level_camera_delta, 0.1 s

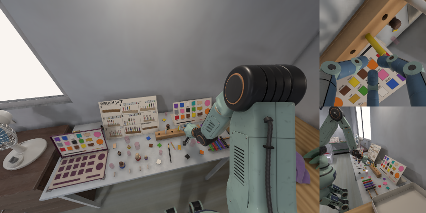R 176 632 470, -23 67 70, -37 -73 58, 17, tips 0 -17 147, 14 8 146, -14 8 147. Base. Camera 730, 0 67 75, 100 0 0

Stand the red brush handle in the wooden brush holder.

R521497495487503487501t500501500i500500500m500500500 B500500500
